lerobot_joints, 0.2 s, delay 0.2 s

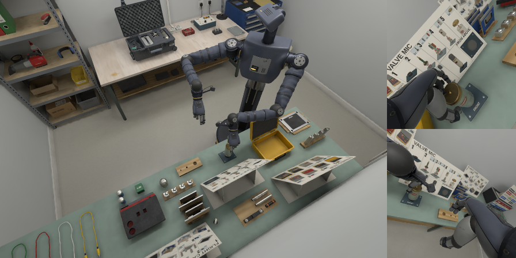R joints 69 58 -67 101 75 -61 9, 580 -240 1124, 0 0 -100, 84 54 0, 71, tips 15 4 125, 23 89 126, 7 90 126, -10 40 66, -21 39 59. L joints 50 0 -63 67 7 -91 85, 608 -6 944, -2 -2 -100, -86 -51 3, 42, tips 15 -8 120, 15 -87 121, 6 -43 72, -10 -41 62, -22 -40 56. Torso joints 840. Base. Camera 1319 71 2153, -51 -26 -82, -42 91 -3
{"right_j1.pos": 69.4, "right_j2.pos": 57.5, "right_j3.pos": -66.5, "right_j4.pos": 101.0, "right_j5.pos": 74.8, "right_j6.pos": -61.0, "right_j7.pos": 9.0, "right_grip.pos": 74, "right_thumb_x.pos": 15.0, "right_thumb_y.pos": 3.7, "right_thumb_z.pos": 124.6, "right_index_x.pos": 23.5, "right_index_y.pos": 88.9, "right_index_z.pos": 125.6, "right_middle_x.pos": 6.6, "right_middle_y.pos": 89.7, "right_middle_z.pos": 125.8, "right_ring_x.pos": -9.6, "right_ring_y.pos": 40.0, "right_ring_z.pos": 66.1, "right_little_x.pos": -21.4, "right_little_y.pos": 39.5, "right_little_z.pos": 59.2, "left_j1.pos": 49.6, "left_j2.pos": -0.1, "left_j3.pos": -62.9, "left_j4.pos": 67.5, "left_j5.pos": 7.5, "left_j6.pos": -90.8, "left_j7.pos": 85.0, "left_grip.pos": 44, "left_thumb_x.pos": 14.9, "left_thumb_y.pos": -7.6, "left_thumb_z.pos": 119.9, "left_index_x.pos": 15.2, "left_index_y.pos": -87.1, "left_index_z.pos": 120.7, "left_middle_x.pos": 6.1, "left_middle_y.pos": -42.5, "left_middle_z.pos": 71.5, "left_ring_x.pos": -9.8, "left_ring_y.pos": -40.9, "left_ring_z.pos": 62.1, "left_little_x.pos": -22.0, "left_little_y.pos": -39.9, "left_little_z.pos": 55.7, "t1.pos": 840.4, "forward.pos": 0.0, "left.pos": 0.0, "turn_left.pos": 0.0}

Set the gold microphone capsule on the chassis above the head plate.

{"right_j1.pos": 69.5, "right_j2.pos": 57.5, "right_j3.pos": -66.5, "right_j4.pos": 101.1, "right_j5.pos": 74.7, "right_j6.pos": -61.0, "right_j7.pos": 9.1, "right_grip.pos": 74, "right_thumb_x.pos": 15.1, "right_thumb_y.pos": 4.2, "right_thumb_z.pos": 124.6, "right_index_x.pos": 23.5, "right_index_y.pos": 88.9, "right_index_z.pos": 125.6, "right_middle_x.pos": 6.6, "right_middle_y.pos": 89.9, "right_middle_z.pos": 125.8, "right_ring_x.pos": -9.7, "right_ring_y.pos": 40.1, "right_ring_z.pos": 65.9, "right_little_x.pos": -21.3, "right_little_y.pos": 39.5, "right_little_z.pos": 59.2, "left_j1.pos": 51.0, "left_j2.pos": 1.6, "left_j3.pos": -60.7, "left_j4.pos": 73.2, "left_j5.pos": 8.5, "left_j6.pos": -96.6, "left_j7.pos": 83.8, "left_grip.pos": 46, "left_thumb_x.pos": 15.1, "left_thumb_y.pos": -6.4, "left_thumb_z.pos": 120.2, "left_index_x.pos": 15.2, "left_index_y.pos": -87.0, "left_index_z.pos": 120.8, "left_middle_x.pos": 6.1, "left_middle_y.pos": -43.5, "left_middle_z.pos": 74.3, "left_ring_x.pos": -9.8, "left_ring_y.pos": -41.2, "left_ring_z.pos": 65.5, "left_little_x.pos": -21.8, "left_little_y.pos": -39.9, "left_little_z.pos": 58.0, "t1.pos": 840.3, "forward.pos": 0.0, "left.pos": 0.0, "turn_left.pos": 0.0}
